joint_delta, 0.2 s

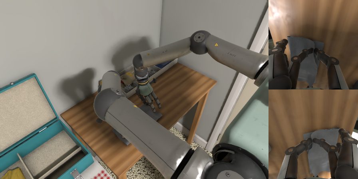R joints 97 5 -128 58 -67 34 -37, 603 -113 42, -20 -1 -98, -98 -1 20, 0, tips 0 -11 144, 23 78 145, 0 6 144, -23 78 145. L joints 97 6 -129 60 -66 34 -35, 603 118 43, -20 0 -98, 98 1 -20, 0, tips 0 9 146, 23 -77 145, 0 -5 148, -23 -87 141. Torso joints 703. Base. Camera 96 459 886, 53 -49 -69, -70 -71 -3

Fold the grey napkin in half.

R490484489469503512491500t500508497i500500500m500490496r500500500 L491487491474503510492500t500486494i500500501m500520490r500498499 B500500500
